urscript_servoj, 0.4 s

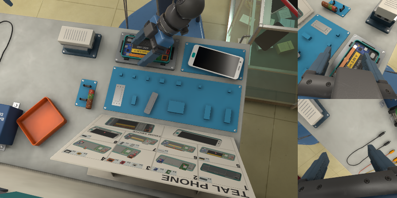R joints 9 14 101 4 -111 97, 520 -272 1046, 8 5 -100, 97 -25 7, 94. L joints 6 -19 94 48 -50 -83, 412 119 888, 54 -52 -66, -76 -64 -12, 77. Torso joints 845. Base. Camera 698 357 1620, -20 -19 -96, -41 91 -9
servoj([0.1582, 0.2462, 1.7655, 0.0680, -1.9364, 1.6888]) # right
rq_move(0) # right
servoj([0.0979, -0.3328, 1.6402, 0.8439, -0.8764, -1.4434]) # left
rq_move(47) # left
set_torso([0.845])
set_base([0.000, 0.000, 0.0000])

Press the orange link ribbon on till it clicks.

servoj([0.1585, 0.2457, 1.7665, 0.0682, -1.9365, 1.6885]) # right
servoj([-0.1466, -0.4144, 1.6920, 0.4636, -0.4846, -0.7071]) # left
rq_move(30) # left
set_base([0.000, 0.000, 0.0001])
